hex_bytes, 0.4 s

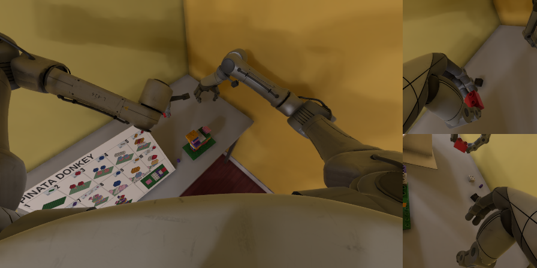R 30 558 523, 0 100 0, -100 0 1, 58, tips 13 14 134, 26 88 135, 7 88 135, -10 44 71. L -153 505 404, 0 100 1, 39 0 -92, 25, tips 15 -30 134, 26 -71 136, 7 -71 135, -12 -47 60. Base. Camera 711, 0 87 50, 100 0 0

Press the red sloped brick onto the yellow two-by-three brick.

8017F77FF8008008007178008008008008008008008008008008008009BDC257DB7F680B553E5B80080C800800800800800800800800800800800800800
